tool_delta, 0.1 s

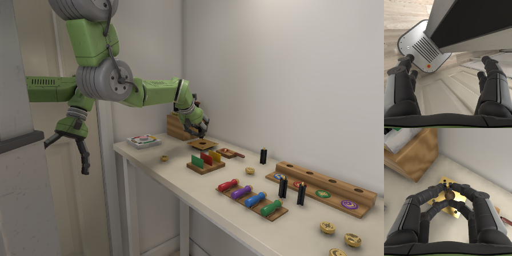R 32 292 1001, 31 73 61, 93 -11 -34, 11, tips 18 -13 146, 18 13 146, -18 7 143, -18 -5 143. L -396 319 706, -19 85 -49, -81 -42 -41, 126, tips 18 74 147, 18 -74 147, -18 -74 147, -18 74 147. Base. Camera 370, 0 27 96, 100 -1 0

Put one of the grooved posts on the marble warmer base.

R500470496513504485489t500510496i500484493m500493497r500506497 B500500500
